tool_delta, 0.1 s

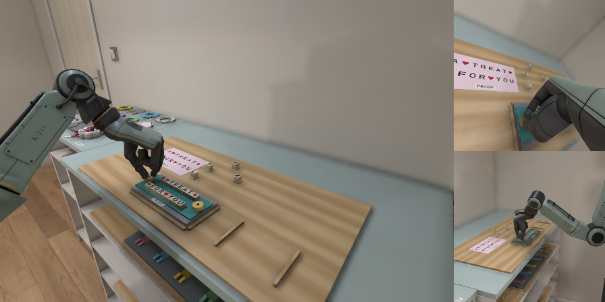R -212 307 568, 1 100 1, 98 -1 17, 0, tips 16 44 146, 23 65 148, 8 54 76, -13 52 67. Base. Camera 1220, 0 40 92, 100 1 0

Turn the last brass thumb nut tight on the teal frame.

R499497507501499501500t506530486i505471484m500500500r500500500 B500500500
